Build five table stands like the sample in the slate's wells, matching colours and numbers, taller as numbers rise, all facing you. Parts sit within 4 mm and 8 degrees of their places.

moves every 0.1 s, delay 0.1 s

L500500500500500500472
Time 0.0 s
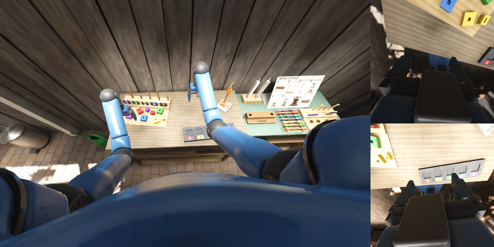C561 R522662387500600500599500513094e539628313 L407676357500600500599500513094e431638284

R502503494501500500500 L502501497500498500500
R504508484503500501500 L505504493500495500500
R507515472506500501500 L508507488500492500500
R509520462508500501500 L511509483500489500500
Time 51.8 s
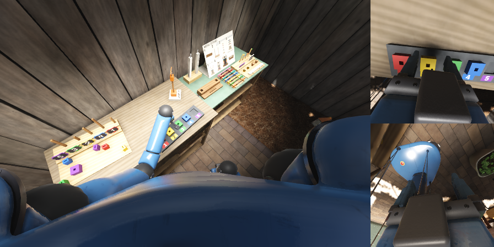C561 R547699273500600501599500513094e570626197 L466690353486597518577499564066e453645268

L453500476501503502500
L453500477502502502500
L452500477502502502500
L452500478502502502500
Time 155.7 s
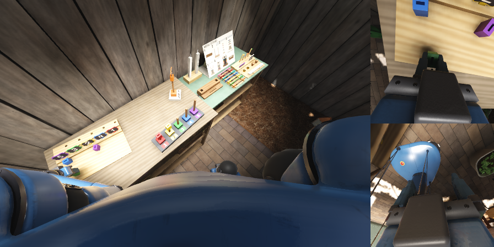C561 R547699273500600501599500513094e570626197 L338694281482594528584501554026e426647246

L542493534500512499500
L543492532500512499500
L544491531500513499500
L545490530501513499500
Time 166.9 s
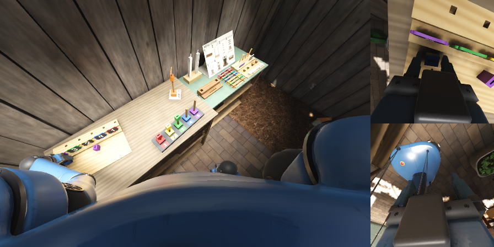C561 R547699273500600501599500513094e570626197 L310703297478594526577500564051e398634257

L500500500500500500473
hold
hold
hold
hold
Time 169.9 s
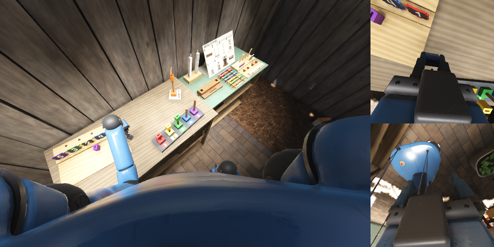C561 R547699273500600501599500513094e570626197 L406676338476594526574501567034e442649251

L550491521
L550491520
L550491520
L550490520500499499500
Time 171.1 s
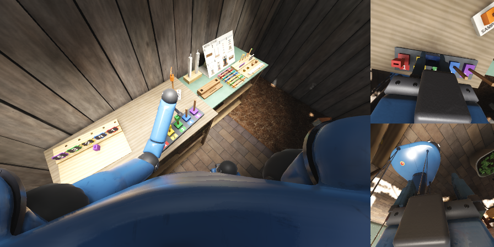C561 R547699273500600501599500513094e570626197 L473664364475594525572501569034e459640279

L549491520500500499500
L548492520
L542495518
L535498514501500499500
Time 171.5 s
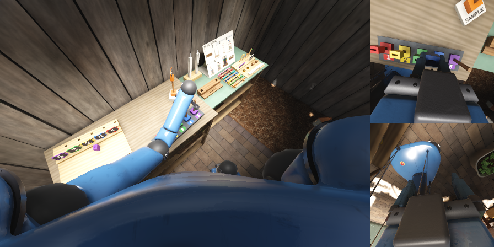C561 R547699273500600501599500513094e570626197 L494660373476594524572501569034e471631291

L524502509
L513505505
L505504502
L501501501
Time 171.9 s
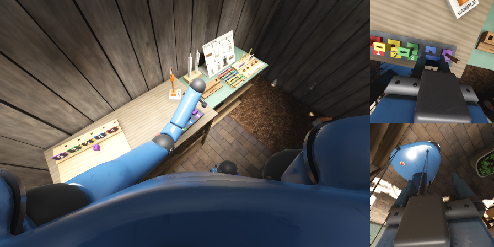C561 R547699273500600501599500513094e570626197 L503662377476594525572500569034e477625295

L500500500
hold
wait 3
L500501500500499500500
L500503499
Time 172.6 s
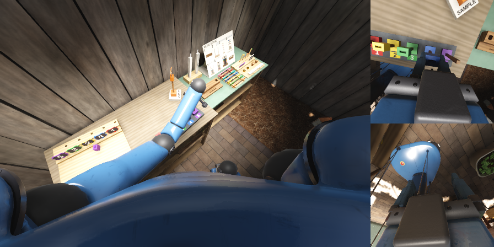C561 R547699273500600501599500513094e570626197 L504662377476594525572500569034e477625295

L500504499500499500500
L500505499
L500505500
L500505500
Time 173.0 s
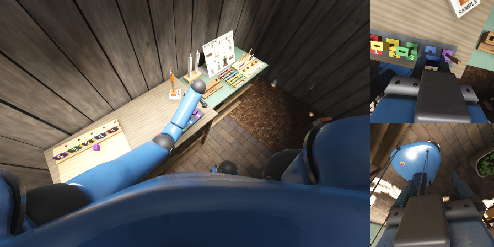C561 R547699273500600501599500513094e570626197 L504664376476594525571500571034e477625295

L500505500
L500505500
L500505500
L500505499
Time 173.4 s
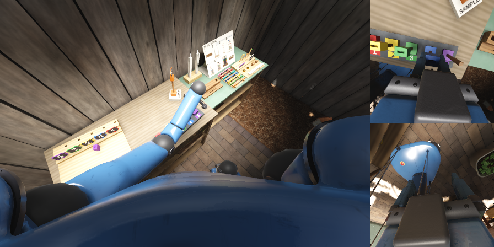C561 R547699273500600501599500513094e570626197 L504666376476594525571500570034e477625295

L500506499
L500506500
L500505500
L500505500
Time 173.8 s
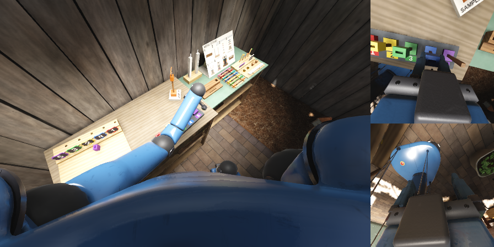C561 R547699273500600501599500513094e570626197 L504669376476594525571500570034e477626294

L500505500
L500504500
hold
hold
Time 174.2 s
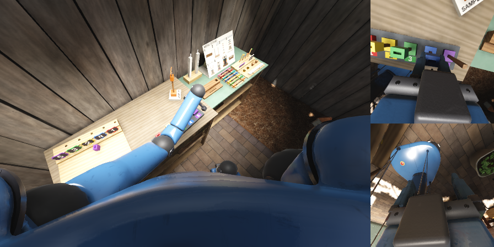C561 R547699273500600501599500513094e570626197 L504671376476594525571500570034e477626294

L499501499499500500510
hold
L500501500
hold
hold
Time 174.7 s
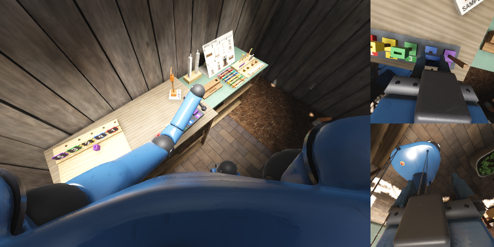C561 R547699273500600501599500513094e570626197 L504671376476594524571500570034e477626294

hold
L500499500
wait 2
L500497500
L500488500
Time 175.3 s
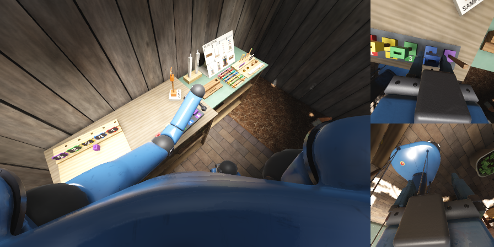C561 R547699273500600501599500513094e570626197 L504671376476594524571500570044e477626294

L499479500
L494478498
L486481495500501500500
L473489489500503500500
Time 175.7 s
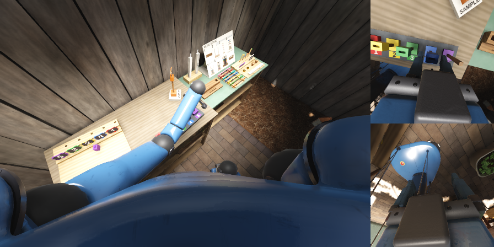C561 R547699273500600501599500513094e570626197 L502664376476594524571500570044e477626295

L461496484500505500500
L453502481500505501500
L450505480500505501500
L450508480500505500500
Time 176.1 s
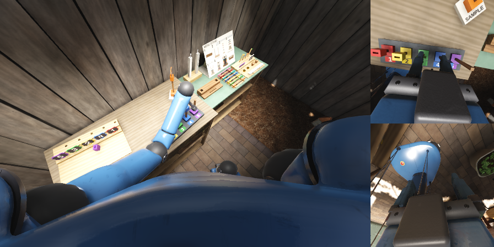C561 R547699273500600501599500513094e570626197 L487661370478594526575500566044e467634288

L450509480500505500500
L450509481500505501500
L450509481500505501500
L450509482499505500500
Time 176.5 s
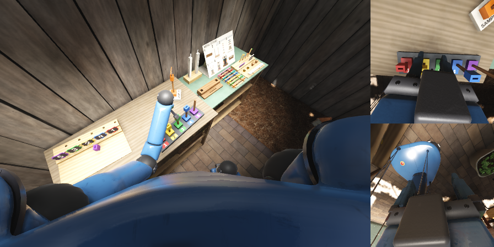C561 R547699273500600501599500513094e570626197 L465665361480594528580500559044e455642276

L449509482499505500500
L449508483500505501500
L449508483500505501500
L449508483500505501500
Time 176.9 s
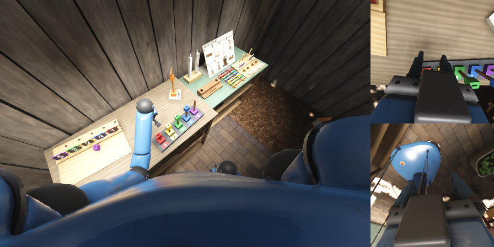C561 R547699273500600501599500513094e570626197 L442668354482594529585500553044e447647265

L450508483500505500500
L450509483500504500500
L449509483500504501500
L450509482500505501500
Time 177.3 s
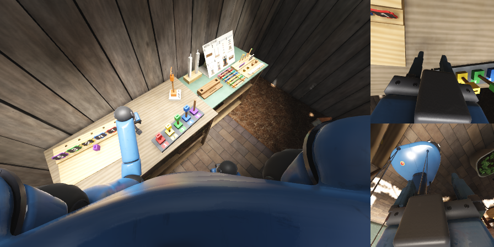C561 R547699273500600501599500513094e570626197 L420672347485594530589500546044e442648257

L450510482500505501500
L450510482500505501500
L450511481500505500500
L451511480500505500500
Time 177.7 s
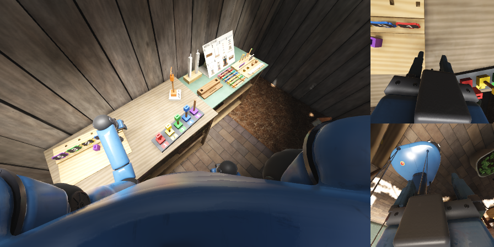C561 R547699273500600501599500513094e570626197 L397677339487594532592500539044e439649253

L451512480500505501500
L452513480500505501500
L452513479500505501500
L453514479500505501500
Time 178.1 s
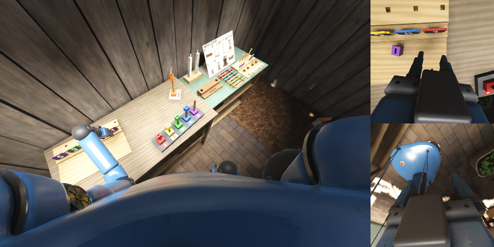C561 R547699273500600501599500513094e570626197 L375682330490594533595500531044e434648254

L455516480499504500500
L461516483499504500500
L468516485500503501500
L480514490500502501500
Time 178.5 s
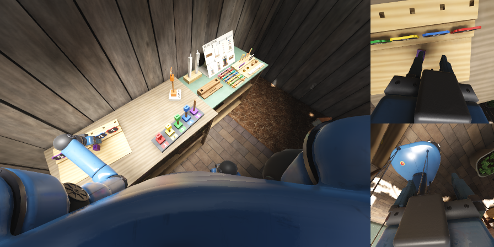C561 R547699273500600501599500513094e570626197 L356689322492594533597500524044e425646257

L490511495
L496506498
hold
hold
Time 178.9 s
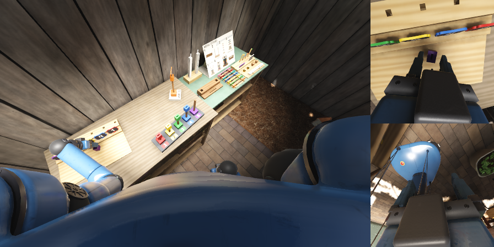C561 R547699273500600501599500513094e570626197 L350694319492594533598500522044e422645257

hold
hold
L500507501
L500515502
L500516501
